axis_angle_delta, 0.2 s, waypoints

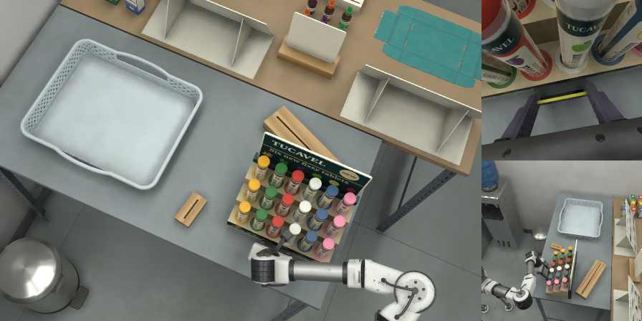R 651 154 913, 44 -15 -88, -20 -98 6, 69. Base. Camera 268 290 2494, 37 1 -93, 20 -98 7

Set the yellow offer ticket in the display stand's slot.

position: 0.3 0.0 -0.4; rotation: 0.27 -0.89 0.36 0.1; gripper: 5.9
base: 0.0 0.0 0.0
